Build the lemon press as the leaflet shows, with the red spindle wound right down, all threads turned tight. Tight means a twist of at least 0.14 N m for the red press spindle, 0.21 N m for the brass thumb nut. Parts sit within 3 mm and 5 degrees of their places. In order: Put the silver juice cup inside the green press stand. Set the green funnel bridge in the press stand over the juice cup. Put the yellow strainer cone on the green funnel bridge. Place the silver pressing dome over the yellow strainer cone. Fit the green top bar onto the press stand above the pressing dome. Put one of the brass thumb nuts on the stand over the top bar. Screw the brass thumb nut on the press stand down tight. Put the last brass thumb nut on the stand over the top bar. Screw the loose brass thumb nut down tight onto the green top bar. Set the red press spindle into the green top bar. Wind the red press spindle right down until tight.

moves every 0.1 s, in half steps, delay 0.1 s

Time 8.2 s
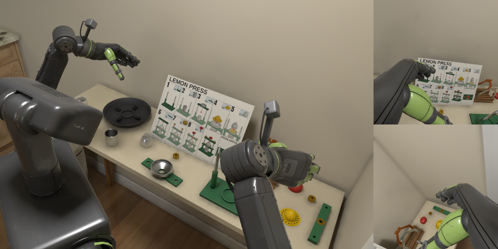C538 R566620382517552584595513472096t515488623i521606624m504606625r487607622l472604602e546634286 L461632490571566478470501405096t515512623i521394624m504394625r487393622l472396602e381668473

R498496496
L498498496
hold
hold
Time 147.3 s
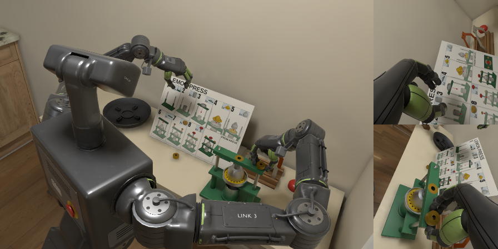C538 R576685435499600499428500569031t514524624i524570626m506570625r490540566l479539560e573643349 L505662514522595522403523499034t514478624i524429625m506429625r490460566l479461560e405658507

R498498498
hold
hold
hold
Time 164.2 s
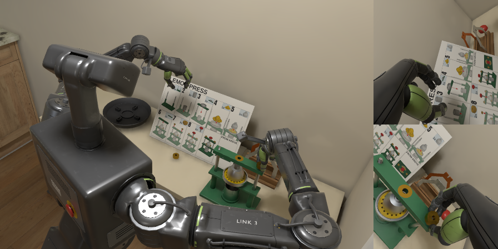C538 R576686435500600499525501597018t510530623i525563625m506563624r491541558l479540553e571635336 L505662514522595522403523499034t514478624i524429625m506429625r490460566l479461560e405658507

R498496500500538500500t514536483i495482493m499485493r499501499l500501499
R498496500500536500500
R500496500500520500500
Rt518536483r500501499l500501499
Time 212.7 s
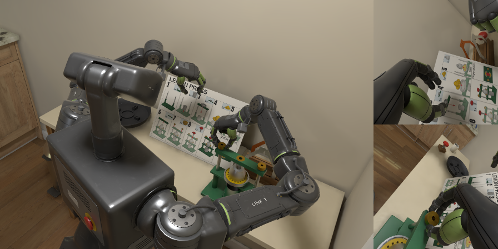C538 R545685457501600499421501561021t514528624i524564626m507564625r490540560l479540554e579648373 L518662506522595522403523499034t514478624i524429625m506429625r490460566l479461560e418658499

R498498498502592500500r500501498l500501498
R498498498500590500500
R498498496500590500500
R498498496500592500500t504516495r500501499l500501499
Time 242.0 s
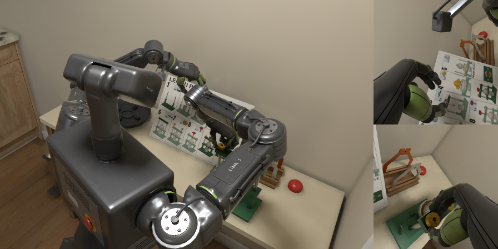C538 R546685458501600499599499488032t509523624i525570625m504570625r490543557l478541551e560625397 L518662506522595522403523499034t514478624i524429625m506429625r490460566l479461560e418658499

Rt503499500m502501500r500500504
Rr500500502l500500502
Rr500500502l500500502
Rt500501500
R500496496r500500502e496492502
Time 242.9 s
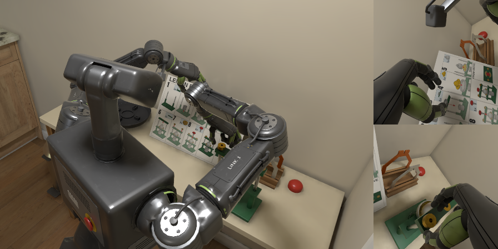C538 R546681457501600498599499490046t515516624i524577625m506577625r490541565l479539559e559620396 L518662506522595522403523499034t514478624i524429625m506429625r490460566l479461560e418658499

R518490484500466502500e528490465
R522496484500462502500
R522498483502460500500
R520498482502460500500
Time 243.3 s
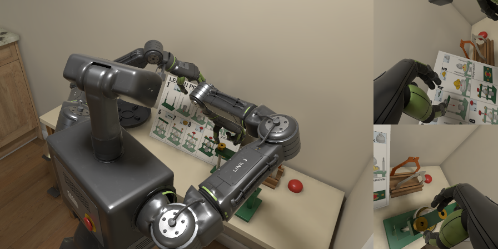C538 R549679455500600498599500514046t515516624i524577625m506577625r490540566l479539559e564617388 L518662506522595522403523499034t514478624i524429625m506429625r490460566l479461560e419658499

R518500482500462500500
R518502482500462500500
R520502482500462500500
R520502482500462500500
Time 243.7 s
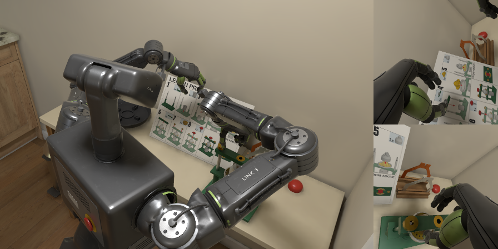C538 R553679452501600499591500542046t515516624i524577625m506577625r490540566l479539559e571618378 L518662506522595522403523499034t514478624i524429625m506429625r490460566l479461560e418658499

R520502484500462500500
R520502484502462500500
R518502484502464500500
R518502484500468500500
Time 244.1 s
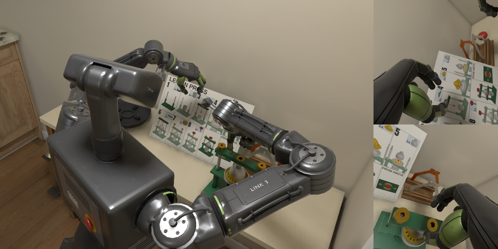C538 R557680449501600499575500566046t515516624i524577625m506577625r490540566l479539559e578620367 L518662506522595522403523499034t514478624i524429625m506429625r490460566l479461560e418658499

R514502488500472502500
R509502489500478502500
R505500493500488500500
hold
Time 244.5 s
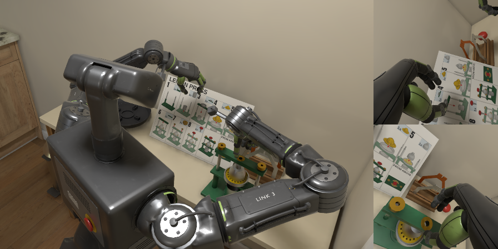C538 R560681447500600499560501580046t515516624i524577625m506577625r490540566l479539559e581623359 L518662506522595522403523499034t514478624i524429625m506429625r490460566l479461560e418658499

hold
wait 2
Rt500500501i500502501
Rt500494502i499509502m500505501r500499505l500499501
Rt500483502i498517502m499514502r500501524l501497514
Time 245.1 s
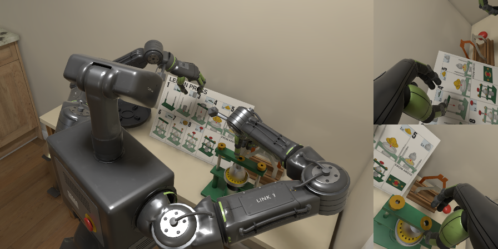C538 R561681446500600499559501581046t515516624i524577625m506577625r490540566l479539559e581623358 L518662506522595522403523499034t514478624i524429625m506429625r490460566l479461560e418658499

Rt500476499i498523499m498523501r497527550l499509538
Rt500479497i498516498m498523499r497560549l494542546
Ri499511497m499516498r497559529l491562528
Rr500541505l494551506
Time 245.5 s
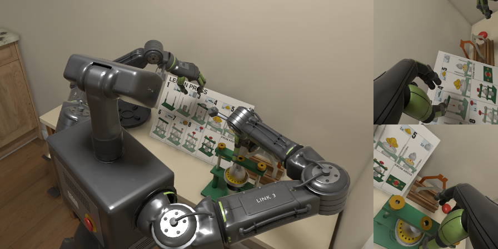C538 R561681446500600499559501581092t515493625i522601626m505599627r487564617l478549599e581623358 L518662506522595522403523499034t514478624i524429625m506429625r490460566l479461560e418658499

Rr501517498l499528494
Rl501511495
R500506496t500511501i500488501m500488500r500491499l501490504
R499518494l500491505
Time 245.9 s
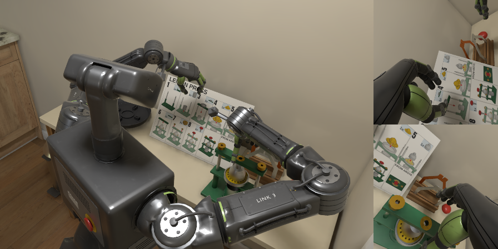C538 R561681446500600499559501581096t515488623i521606624m504607625r487606622l472602603e581623358 L518662506522595522403523499034t514478624i524429625m506429625r490460566l479461560e418658499

R499528494t500514501i500487500m500488500r500490499l500489504
R499532494t500512500i500489500m500488500r500489500l500489501
R498534496500500502500t500512500i500488500m500488500r500488500l500493501
R500532496t500511500i500489500m499488500r500488500l500495500
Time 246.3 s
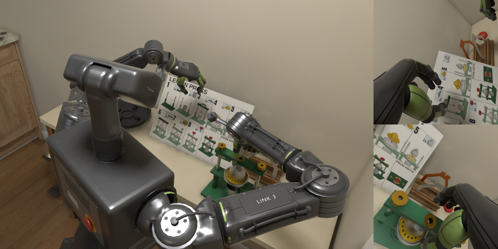C538 R561686446500600499559501581071t515504625i521589625m505591625r487592622l473587609e582626358 L518662506522595522403523499034t514478624i524429625m506429625r490460566l479461560e418658499

R500532496t500505500i500498500m499499500l500499500
R500532496t501517498i499492499m500496499r500495500l500498500
R498532498t500502500i500497500m500498500
R498526498t501515497i500489498m500492499l500499500
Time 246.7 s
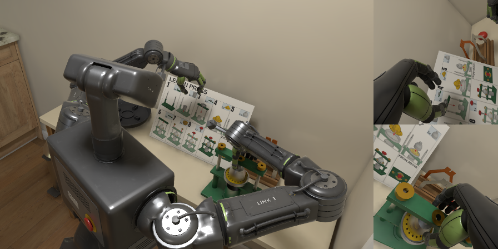C538 R561694446500600499559501581050t515516624i521580625m504583625r487580622l473582609e582631359 L518662506522595522403523499034t514478624i524429625m506429625r490460566l479461560e418658499

R500520498t500494501i500502501m500498501e499506506
hold
Ri500505501
hold
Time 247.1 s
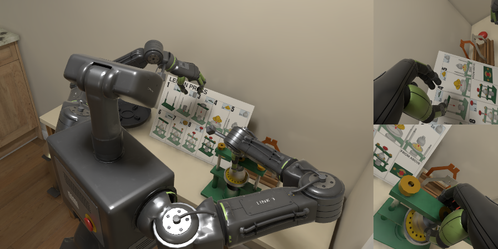C538 R561698446500600499559501581044t515519624i521577626m504578625r487579622l472581609e582632360 L518662506522595522403523499034t514478624i524429625m506429625r490460566l479461560e418658499

hold
hold
R498498496t500506500i500495500m500494500r500495500l500496500
hold
R499498494t500506500i500494500m500494500r500495500l500496500
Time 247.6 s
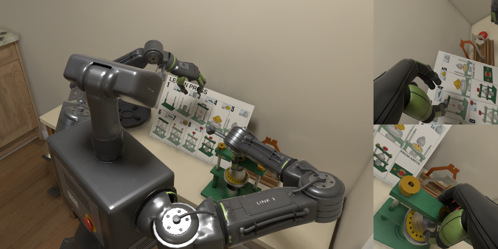C538 R560698446500600499559501581042t515518625i521575626m504575626r487576622l472579609e582632360 L518662506522595522403523499034t514478624i524429625m506429625r490460566l479461560e418658499

R497498494t500505499m500498499r500496500l500495500
Rt501514497i500493499m500496499
R498498496t500505499i500497499m500498499r500498500
R498498496502500500500t499498500i500501500m500499500
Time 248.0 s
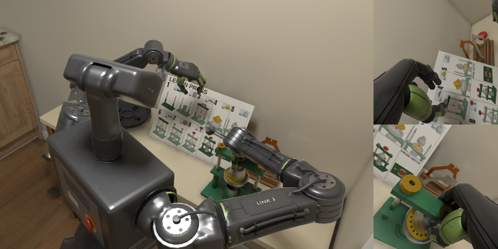C538 R560698445500600499559501581026t516529623i521569625m504570625r487572622l472574609e582632360 L518662506522595522403523499034t514478624i524429625m506429625r490460566l479461560e418658499

R497498494i500502500
hold
hold
hold
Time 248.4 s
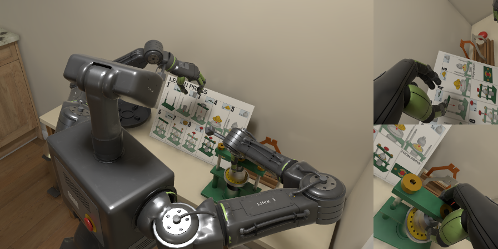C538 R560698445499600500559501581031t515524624i521570625m504570625r487571622l472573609e583633359 L518662506522595522403523499034t514478624i524429625m506429625r490460566l479461560e418658499

hold
R498498496
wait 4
Rt500493500i500507500m500507500r500506500l500506500
Rt500484500i500515500m500515500r500513500l501512500
Rr500513500
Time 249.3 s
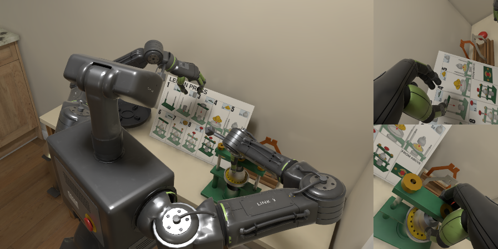C538 R559698445499600500559501581038t515520624i521574625m504574625r487574622l472577609e583633359 L518662506522595522403523499034t514478624i524429625m506429625r490460566l479461560e418658499

Rt500491500i500508500r500509500
Rl500503500
Rl499503500
hold
hold
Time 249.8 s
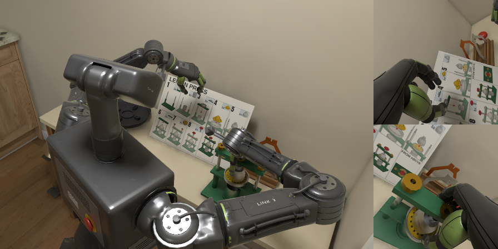C538 R559698445499600500559501581062t515508624i521585625m504585625r487586622l472588609e583633359 L518662506522595522403523499034t514478624i524429625m506429625r490460566l479461560e418658499

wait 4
R500494498
R500476498
R502456500
R504442502
R504434502
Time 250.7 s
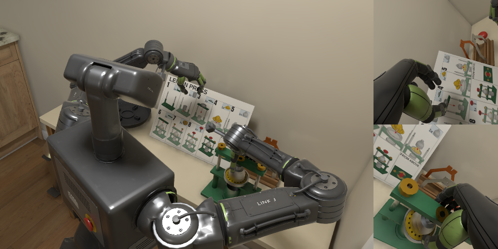C538 R560694445499600500559501581062t515508624i521585625m504585625r487586622l472588609e582630358 L518662506522595522403523499034t514478624i524429625m506429625r490460566l479461560e418658499

R502428500502500496500e493462495
R500422498507500495500e493460487
R497414494513500493500e495462477
R495414489517500492500e495468473
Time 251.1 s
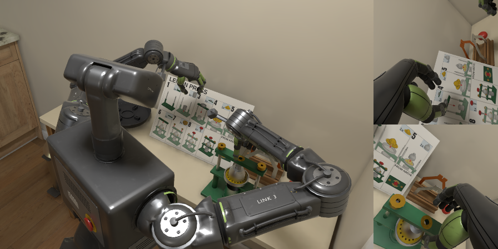C538 R560679446501600502559498581062t515508624i521585625m504585625r487586622l472588609e581623357 L518662506522595522403523499034t514478624i524429625m506429625r490460566l479461560e418658499

R493430489515500492500e497476477
R495450491511500495500e498486486
R499474494506500497500e499492492
hold
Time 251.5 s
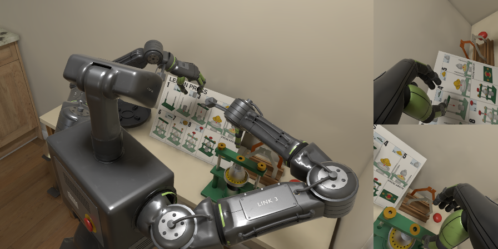C538 R559664445507599512558486580062t515508624i521585625m504585625r487586622l472588609e580617352 L518662506522595522403523499034t514478624i524429625m506429625r490460566l479461560e418658499

R500500498500500500500
hold
hold
hold
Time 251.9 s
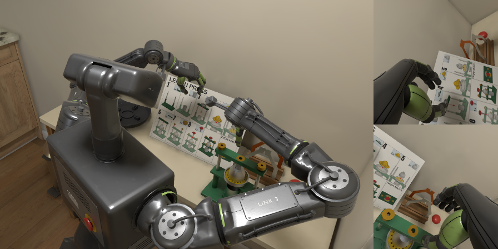C538 R560663445507599513558485580062t515508624i521585625m504585625r487586622l472588609e580617351 L518662506522595522403523499034t514478624i524429625m506429625r490460566l479461560e418658499

R500496496500496502500e504514497
R507494495500490502500e509528491
R515492492498486502500e514540484
R522490488500484504500e517552478
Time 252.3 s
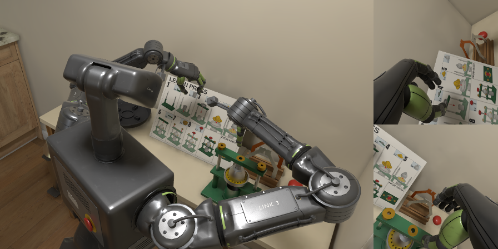C538 R560663445506599513554486583062t515508624i521585625m504585625r487586622l472588609e581620350 L518662506522595522403523499034t514478624i524429625m506429625r490460566l479461560e418658499

R532490484500480504500e518562468
R545490477500478500500e514564463
R558492469502478498500e511572455
R569494458502478496500e506572450
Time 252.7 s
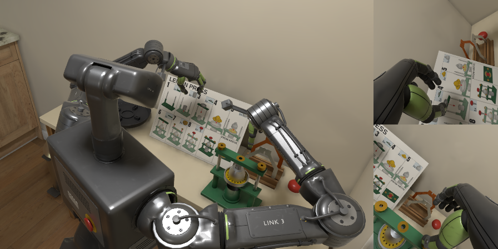C538 R568661441502599513542487590062t515508624i521585625m504585625r487586622l472588609e584631344 L518662506522595522403523499034t514478624i524429625m506429625r490460566l479461560e418658499

R581496447503480492500e501570442 Le502500500
R586498438503482488500e495564437
R591498430504484484500e490556434
R590506424502484482500e485548436
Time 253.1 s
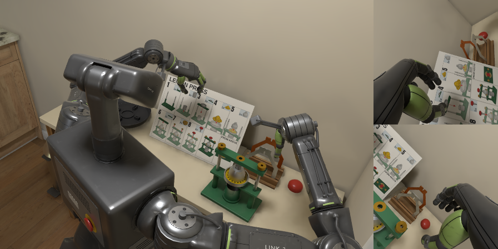C538 R586660430506599516527483595062t515508624i521585625m504585625r487586622l472588609e585646332 L518662506522595522403523499034t514478624i524429625m506429625r490460566l479461560e418658499

R584504421500486480500e483542442
R576502422498490480500e482534448
R500498498500500500500
hold
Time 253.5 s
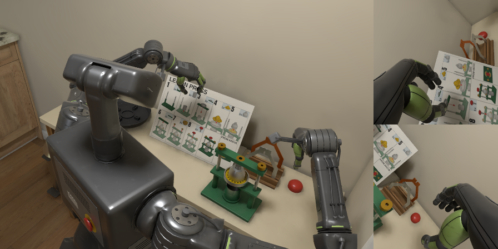C538 R595661422512598517521481596062t515508624i521585625m504585625r487586622l472588609e583652323 L518662506522595522403523499034t514478624i524429625m506429625r490460566l479461560e418658499

hold
hold
hold
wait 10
R498500496e495586560
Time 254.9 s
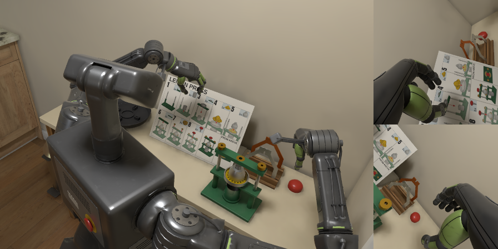C538 R596661422512598517521481596062t515508624i521585625m504585625r487586622l472588609e583652323 L518662506522595522403523499034t514478624i524429625m506429625r490460566l479461560e418658499

Re474670638
Re437698710
R505508493e440632664
hold
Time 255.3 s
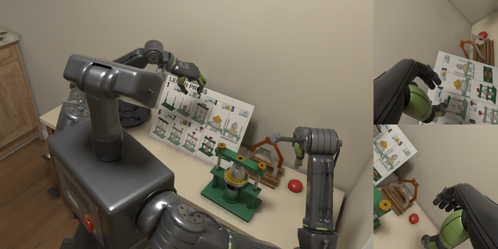C538 R596659423514597519519479596062t515508624i521585625m504585625r487586622l472588609e579674343 L518662506522595522403523499034t514478624i524429625m506429625r490460566l479461560e418658499

hold
hold
R498516484e501508472
R499538474e496518445
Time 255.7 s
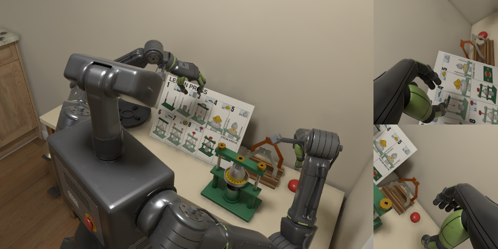C538 R596661422512598517521480596062t515508624i521585625m504585625r487586622l472588609e574682353 L518662506522595522403523499034t514478624i524429625m506429625r490460566l479461560e418658499

R500552466e487530438
R500552466
R500546470
R497534475
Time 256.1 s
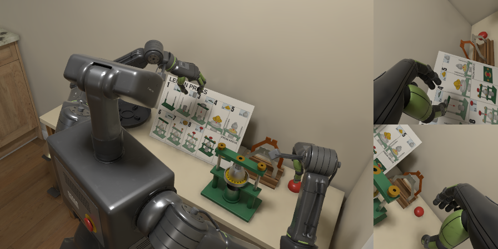C538 R596671416512598517521480596062t515508624i521585625m504585625r487586622l472588609e572687341 L518662506522595522403523499034t514478624i524429625m506429625r490460566l479461560e418658499

R498520486
R499506494
hold
hold
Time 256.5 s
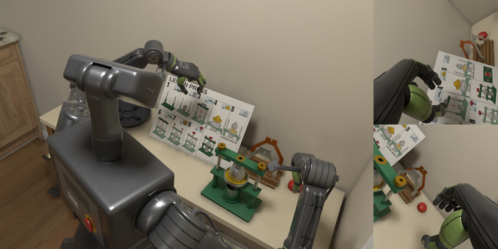C538 R596676413512598517520480596062t515508624i521585625m504585625r487586622l472588609e569691337 L518662506522595522403523499034t514478624i524429625m506429625r490460566l479461560e418658499

hold
hold
R496498500
hold
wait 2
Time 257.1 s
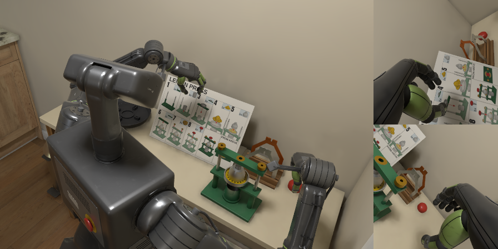C538 R595676413512598517520481596062t515508624i521585625m504585625r487586622l472588609e569691337 L518662506522595522403523499034t514478624i524429625m506429625r490460566l479461560e418658499

Le508510499
Le523530497
R498498498 L498500496e529540495
Le537546492
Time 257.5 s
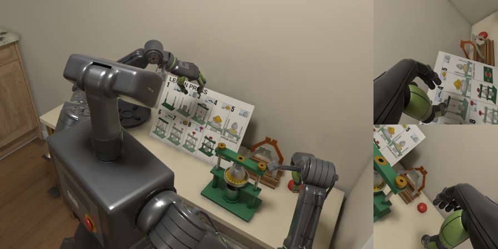C538 R595676413512598517520481596062t515508624i521585625m504585625r487586622l472588609e569691337 L518662506522595522403523499034t514478624i524429625m506429625r490460566l479461560e420661498

Le539546491
Le542544489
L498500498e533532490
Le519516494
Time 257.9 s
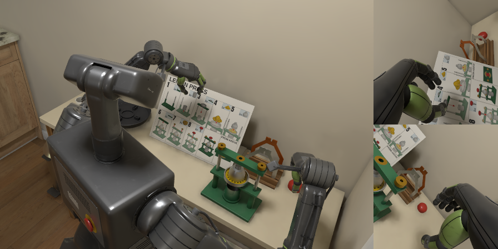C538 R595676413512598517520481596062t515508624i521585625m504585625r487586622l472588609e570691337 L518662506522595522403523499034t514478624i524429625m506429625r490460566l479461560e427671497

hold
hold
L496498500t501502500i500498500m500498500
L483504504498492500500t501514500i500486500m500486500
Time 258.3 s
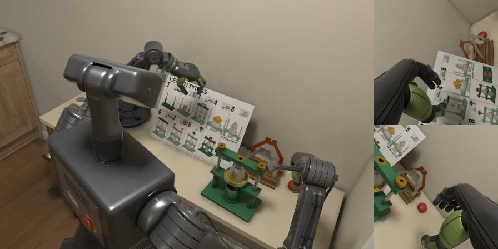C538 R595676413512598517520481596062t515508624i521585625m504585625r487586622l472588609e570691337 L518662506522595522403523499034t514478624i524429625m506429625r490460566l479461560e430673496

L465512508498484502500
L446522512496474502500i500490500
L432528516496468500500
L425532519494464497500
